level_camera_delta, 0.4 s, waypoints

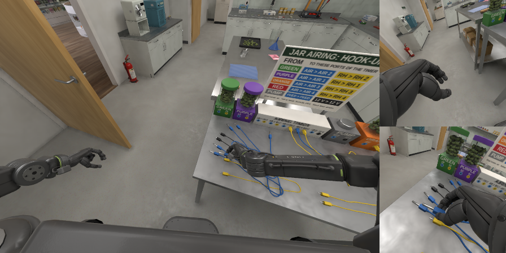R 193 579 300, -35 93 13, 34 -1 94, 8, tips 13 29 104, 18 50 105, 6 50 105, -9 36 47, -18 35 43. L -378 509 229, 38 93 1, 2 0 -100, 21, tips 12 -23 105, 20 -56 105, 5 -57 105, -8 -34 55, -18 -33 50. Base. Head 4 50. Camera 650, 0 77 64, 100 0 0

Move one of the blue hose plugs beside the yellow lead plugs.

R483554470499484501492t504525488i499487495m498488495r500499500l500499500 L500500500500500500501t500500500i500501500m500499499r500500500l500500499 B500500500
